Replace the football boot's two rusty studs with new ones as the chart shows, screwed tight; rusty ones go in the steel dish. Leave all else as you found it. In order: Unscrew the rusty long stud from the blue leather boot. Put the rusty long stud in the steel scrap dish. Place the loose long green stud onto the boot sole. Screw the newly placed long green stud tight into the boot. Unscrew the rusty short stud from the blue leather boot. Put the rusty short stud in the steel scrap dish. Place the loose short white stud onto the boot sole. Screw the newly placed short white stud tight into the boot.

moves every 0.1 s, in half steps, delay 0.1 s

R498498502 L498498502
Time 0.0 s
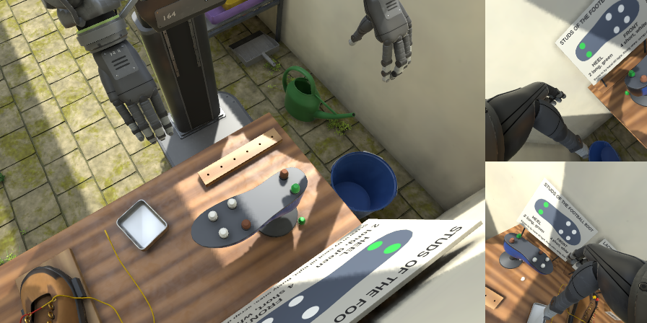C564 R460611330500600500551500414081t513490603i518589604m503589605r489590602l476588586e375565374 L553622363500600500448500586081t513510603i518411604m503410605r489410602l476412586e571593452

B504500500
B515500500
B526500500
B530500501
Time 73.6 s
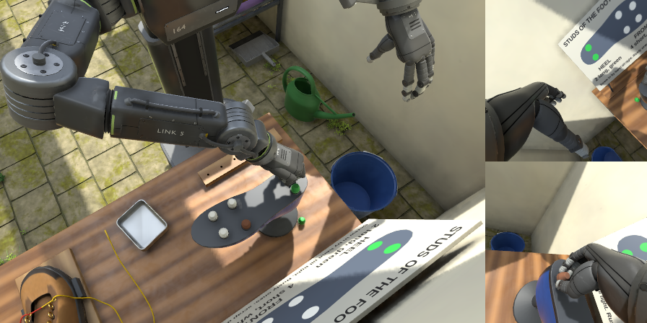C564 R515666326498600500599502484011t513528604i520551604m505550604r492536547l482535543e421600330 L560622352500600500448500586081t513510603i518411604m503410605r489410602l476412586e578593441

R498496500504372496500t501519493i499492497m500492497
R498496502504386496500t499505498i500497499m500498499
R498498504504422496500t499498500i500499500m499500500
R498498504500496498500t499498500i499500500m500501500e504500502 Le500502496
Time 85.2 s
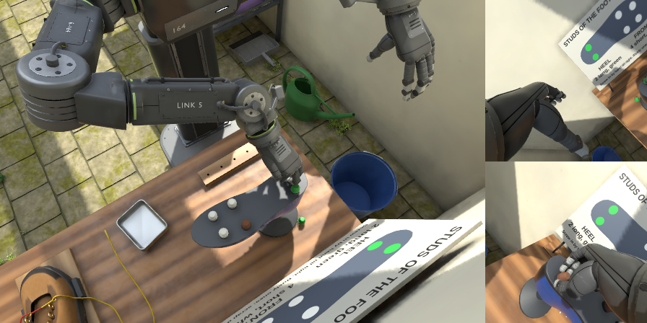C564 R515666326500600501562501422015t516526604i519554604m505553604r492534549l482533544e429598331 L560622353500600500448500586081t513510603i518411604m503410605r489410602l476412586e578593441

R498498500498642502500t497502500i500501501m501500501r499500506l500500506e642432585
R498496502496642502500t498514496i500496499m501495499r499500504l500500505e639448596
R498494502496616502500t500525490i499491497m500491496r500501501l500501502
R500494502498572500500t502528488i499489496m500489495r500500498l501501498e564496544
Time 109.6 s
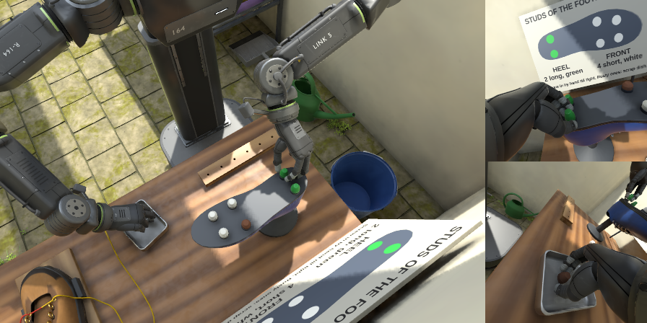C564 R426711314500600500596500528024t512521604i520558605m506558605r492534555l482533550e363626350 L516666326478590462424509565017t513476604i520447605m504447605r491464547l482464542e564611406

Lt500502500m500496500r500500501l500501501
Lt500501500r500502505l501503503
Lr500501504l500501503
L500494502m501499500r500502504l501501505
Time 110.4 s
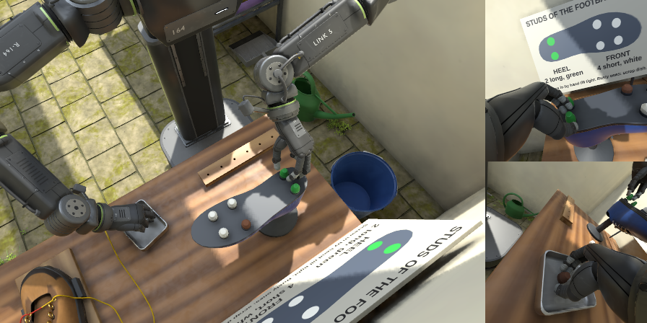C564 R426710314500600500596500528024t512521604i520558605m506558605r492534555l482533550e363626350 L515664326478590462424509565024t513479604i520443606m505442605r492466553l482467548e563608406

L532446539509500493500t500511500i500489500m500489500l500500501e507428535
L552444566517500490500t500514500i500486500m500487500e522424560
L566448586521500488500e525420576
L575454600523498488500m500495500e526424590
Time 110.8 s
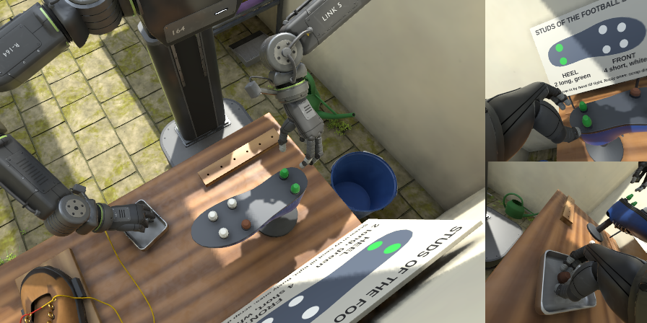C564 R426711314500600500596500528024t512521604i520558605m506558605r492534555l482533550e363626350 L520656331481592465425509565042t513488604i520433606m505433605r492466555l482467550e565597412

L580458603525498486500e529438598
L582462605525498486500e529454602
L582466605525498486500e522454604
L582468607525498488500e518464607
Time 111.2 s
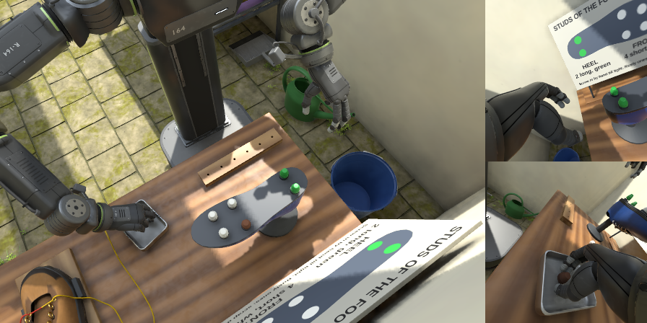C564 R426710314500600500596500528024t512521604i520558605m506558605r492534555l482533550e363626350 L535648351489597479425506566053t513493604i520428606m505428605r492466555l482467550e570586428

L582472607527498487500e520480609
L580478605525496488500e521500602
L575490598525496488500e521512593
L559498577519498490500e514516569
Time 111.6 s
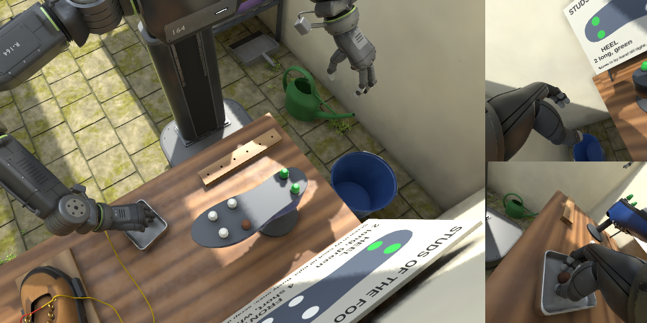C564 R426710314500600500596500528024t512521604i520558605m506558605r492534555l482533550e363626350 L549643369497600492424502565053t513493604i520428606m505428605r492466555l482467550e574582447

L534502547
hold
hold
hold
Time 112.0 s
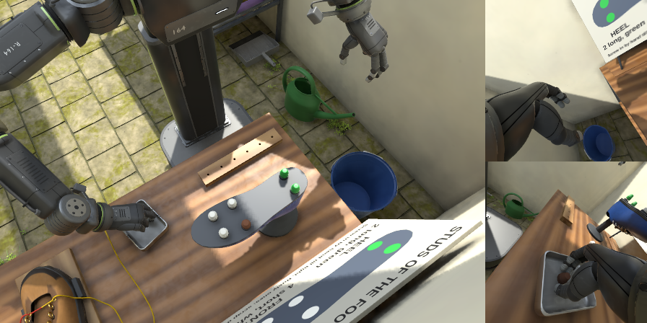C564 R426710314500600500596500528024t512521604i520558605m506558605r492534555l482533550e363626350 L555644376500600499424501565053t513493604i520428606m505428605r492466555l482467550e576585457

hold
R500490502
R500478502
R500464502
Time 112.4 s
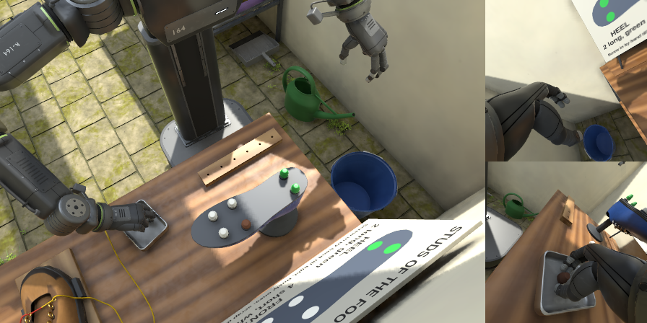C564 R426710314500600500596500528024t512521604i520558605m506558605r492534555l482533550e363626350 L555644376500600499424500565053t513493604i520428606m505428605r492466555l482467550e576584457

R502454504
R512446505500496500500
R529440509500492500500
R554434515500488500500
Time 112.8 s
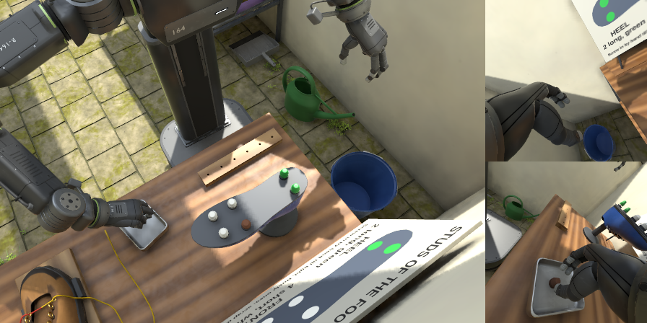C564 R426703314500600500596500528024t512521604i520558605m506558605r492534555l482533550e361624352 L555644376500600499424500565053t513493604i520428606m505428605r492466555l482467550e576584457

R575430525502484500500
R593430532502480500500
R604430537500480500500
R608434538500478500500e554482451
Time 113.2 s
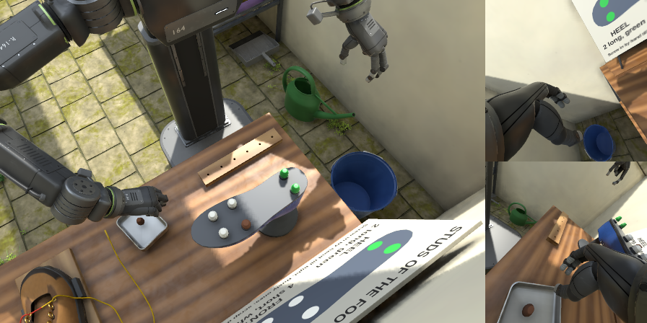C564 R440690318500600500592500538024t512521604i520558605m506558605r492534555l482533550e363623350 L555644376500600499424500565053t513493604i520428606m505428605r492466555l482467550e576584456

R610436540500478500500e564478448
R612438540500478500500e575476447
R614440540500480498500e580476449
R616442536500480498500e594478447
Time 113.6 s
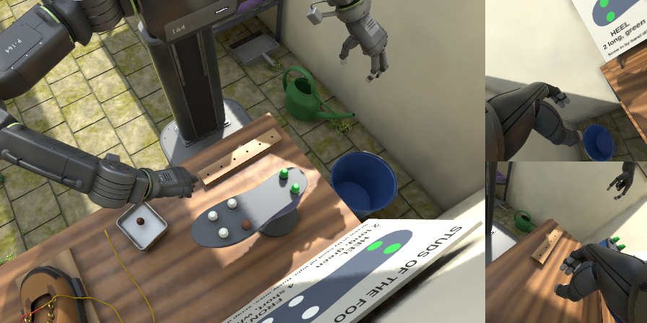C564 R459680324499600500587501550024t512521604i520558605m506558605r492534555l482533550e373620341 L555644376500600499424500565053t513493604i520428606m505428605r492466555l482467550e576584456

R618444533500478498500e602476451
R619444527502478498500e608472456
R621446523500478498500
R622448517500480498500
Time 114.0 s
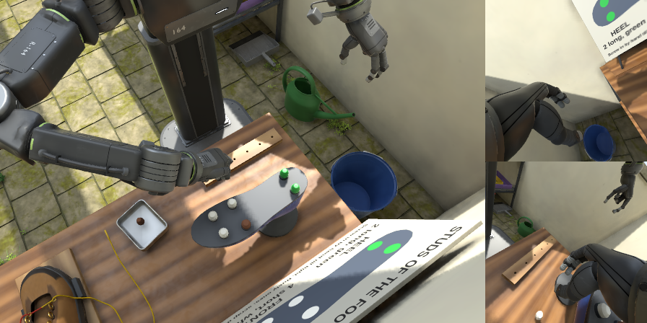C564 R479670329500600500580500561024t512521604i520558605m506558605r492534555l482533550e390615332 L555644376500600499424500565053t513493604i520428606m505428605r492466555l482467550e576584456

R622450511500480500500
R623454501500480500500
R620458491500480498500e638490495
R609468482500480498500
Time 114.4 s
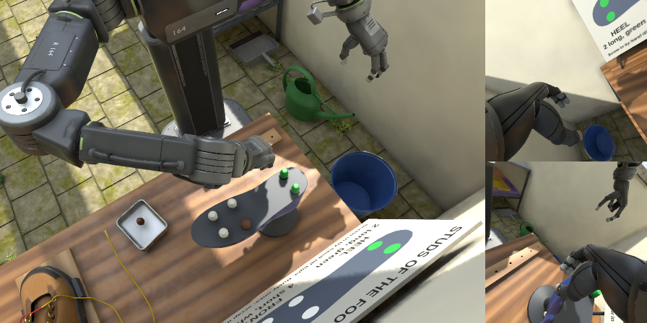C564 R498663330499600501573500569024t512521604i520558605m506558605r492534555l482533550e412612328 L555644376500600499424500565053t513493604i520428606m505428605r492466555l482467550e576585457

R590482478498484498500
R557506483498490498500
R527524489 L498498502
R506532495
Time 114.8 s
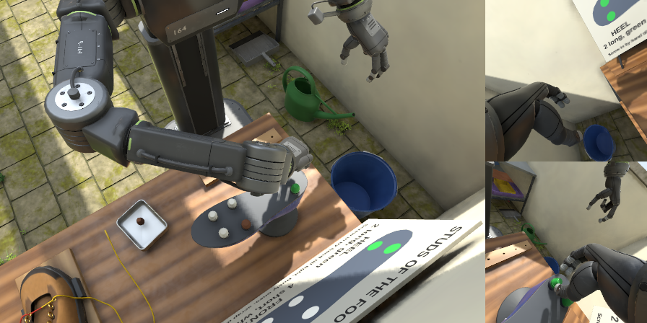C564 R515660327499600501565500576024t512521604i520558605m506558605r492534555l482533550e431612329 L556644377500600499424500565053t513493604i520428606m505428605r492466555l482467550e576585457

R498528498
R496522500
R496516500
hold
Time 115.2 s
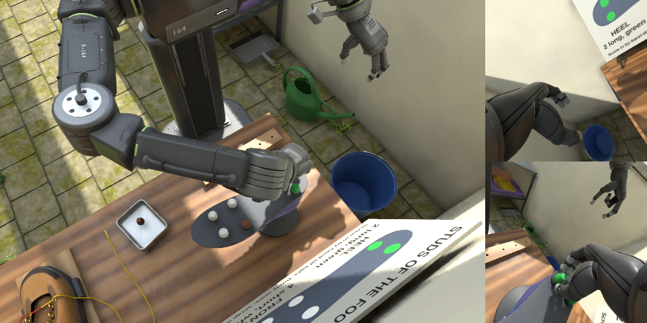C564 R516665326500600500565500576024t512521604i520558605m506558605r492534555l482533550e433615329 L556644377500600499424500565053t513493604i520428606m505428605r492466555l482467550e576585457

hold
hold
R498500502
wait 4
R494498501
hold
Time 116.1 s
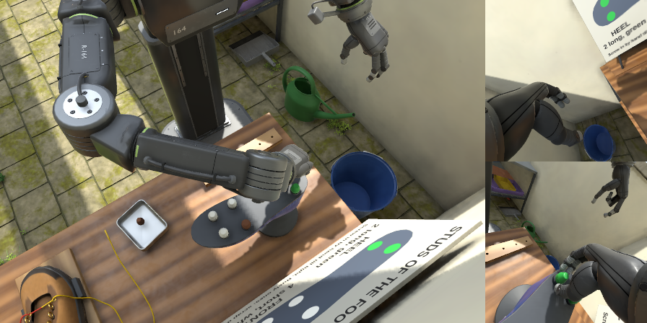C564 R516666326500600500565500576024t512521604i520558605m506558605r492534555l482533550e433616329 L556644377500600499424500565053t513493604i520428606m505428605r492466555l482467550e576585457

hold
hold
hold
R498500502500506500500t500504500i500496500m500496500
R498500502500514500500
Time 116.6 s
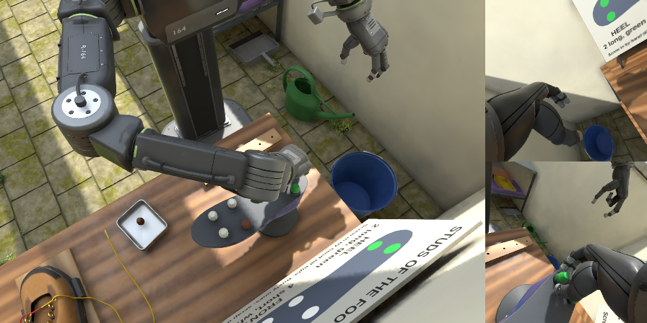C564 R515666326500600500565500576024t512521604i520558605m506558605r492534555l482533550e432616329 L556644377500600499424500565053t513493604i520428606m505428605r492466555l482467550e576585457

R498498502500530500500m500496500e478484498
R498498500500548500500t500503500i500496500m500496500
R496498500500580500500t500503500
R496500500500608500500t501504499i500499499e446434503
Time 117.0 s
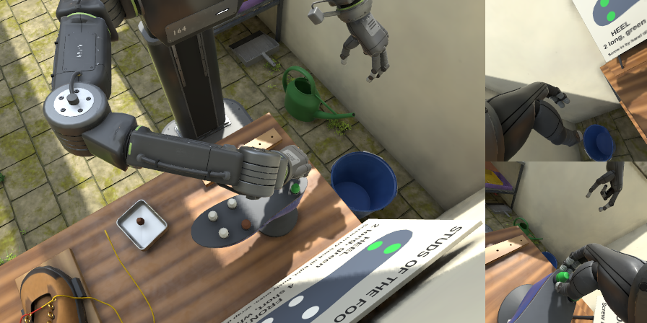C564 R515666326499600500576500565016t512525604i520553605m506553605r492534555l482533550e429614328 L556644377500600499424500565053t513493604i520428606m505428605r492466555l482467550e576585457

R498498502500618498500t502514495i499494498m499494497r500500498l500500498
R498496504500614496500t504524490i498488495m499489494
R496496504500606496500t504525489i497487496m499488494r500500498l501500498e517390535
R498496504500602498500t504525489i497486495m499488495r500500498l501501498e525426528
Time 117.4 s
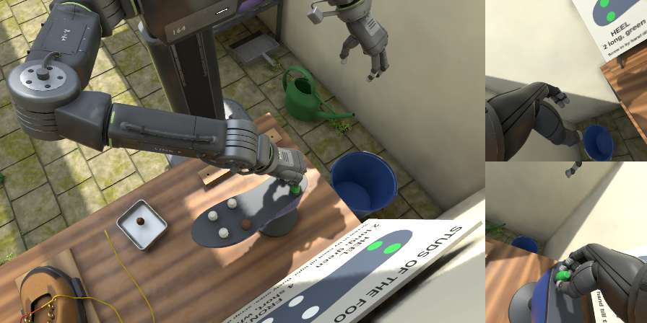C564 R515666326498600500599502514012t512527604i520552605m505551605r492534554l482533549e422600330 L555644377500600499424500565053t513493604i520428606m505428605r492466555l482467550e576584457

R498496504500600498500r500500498e523474512
R500496502500608498500r500500498l500500498
R500496500498622498500r500500498l500500498
R500496500496634498500t505523490m501490495r500500498
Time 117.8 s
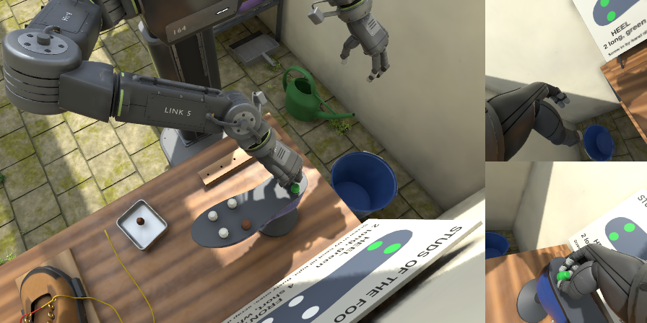C564 R515666326499600501590502455010t511529603i520552605m504550604r492534552l483534547e426591333 L556644377500600499424500565053t513493604i520428606m505428605r492466555l482467550e576584457

R502496500496640500500t505521491i498487495m501492496r500500498l500500498e606486535
R502496500496640500500t504520492i498488496m501493497r500500498e617486546
R500496500496640502500t504519492i498489496m500494497r500501498l500501498e626476565
R500496500496626502500t502511497i499495499m500497499r500500499l500501500e619474573
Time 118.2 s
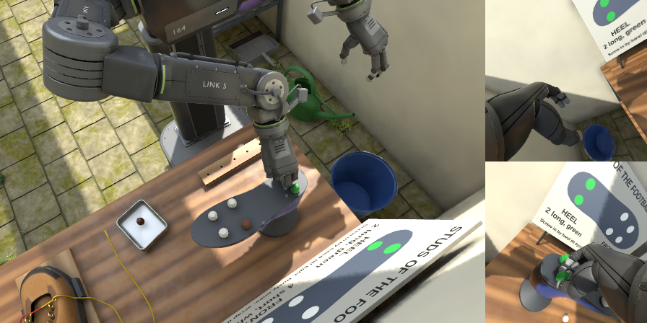C564 R515666326500600501523501403010t511527604i520551605m505549604r492534549l482534544e441589338 L556644377500600499424500565053t513493604i520428606m505428605r492466555l482467550e576585457

R500496500496602502500t500501500i500501500m499500500r500500501l500500501e594484564
R500496500498544500500t501500500i500502500m500501500
R498496500500468500500t502500500i500503500m500501500e488480505
R496498500500406500500t502499499i500503500m500502499e435488468
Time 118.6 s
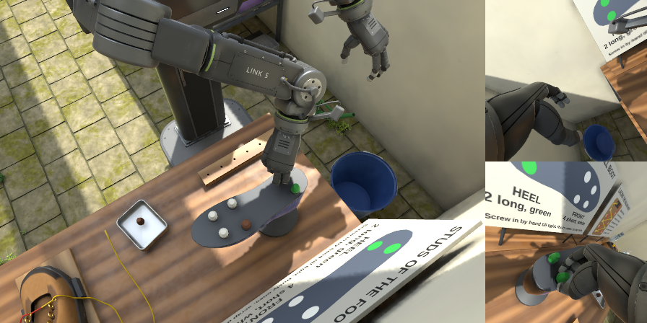C564 R515666326500600500465500406013t509526604i520552605m504550605r492534549l482534544e457586347 L556644377500600499424500565053t513493604i520428606m505428605r492466555l482467550e576584457

R496498502500374500500t502499499e401504445
R496498502500362500500i500501500m500502500
R498498502500358500500e380538437
R496498502500360500500i500499500
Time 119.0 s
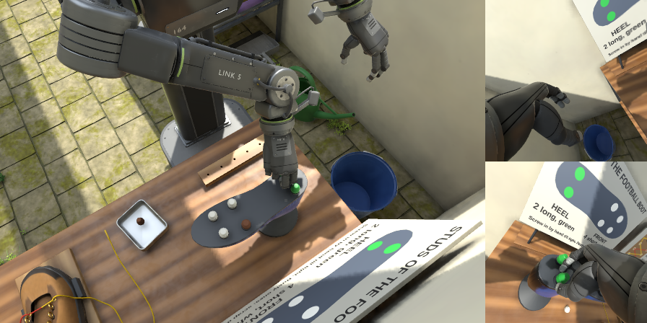C564 R515666326500600501525501403018t511523603i520555605m504552604r492534550l482534545e443585341 L556644377500600499424500565053t513493604i520428606m505428605r492466555l482467550e576585457

R496498502500362498500
R496498500500366498500i500500501m501502500r500500502l500500501
R502498500500374496500t500500501i499500500m501503501e441564469
R504496500500382496500i500499500m501502500e452610462
